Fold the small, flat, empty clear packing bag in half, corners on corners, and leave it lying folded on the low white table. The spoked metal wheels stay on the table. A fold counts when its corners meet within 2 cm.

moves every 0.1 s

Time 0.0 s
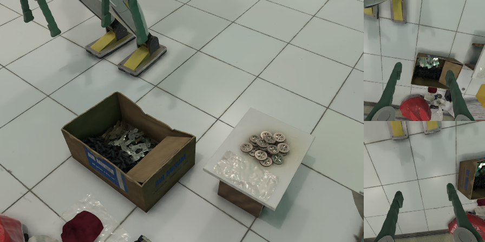C548 R388649486500600500580500439124e361567569 L460632452500600500579500439124e498554532

hold
hold
Le506500497
Le509500494
Le510501494
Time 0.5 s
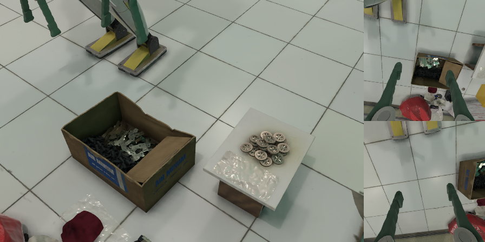C548 R388649486500600500580500439124e361567569 L460632452500600500579500439124e500554531

Le509501493
Le509502492
Le509502491
Le508502490
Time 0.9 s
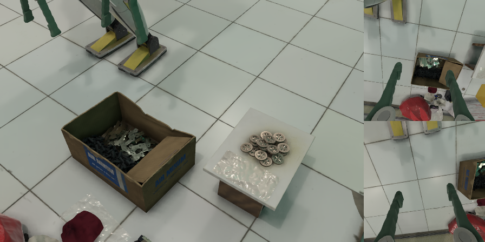C548 R388649486500600500580500439124e361567569 L460632452500600500580500439124e503555528

Le508502489
Le508503488
Le508503487
Le507503487
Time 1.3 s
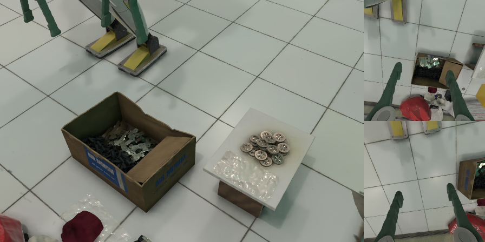C548 R388649486500600500580500439124e361567569 L460632452500600500580500439124e506556523

Le507503486
Le507504485
Le506503484
Le506503483
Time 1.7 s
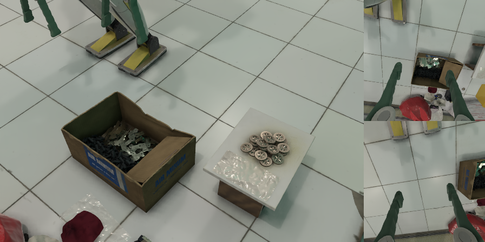C548 R388649486500600500580500439124e361567569 L460632452500600500580500439124e508557518

Le507504482
Le508504480
L501500499500500500460e506503482
L508501492500500500460e494503497
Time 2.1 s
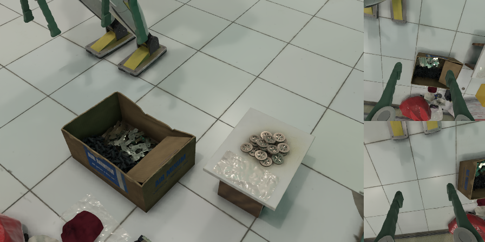C548 R388649486500600500580500439124e361567569 L460631451500600499580500439124e510558511

L517502483501500500460e483503510
L526503474501499499460e475505510
L532503468500499499460e472507501
L535503466500499500460e472509492
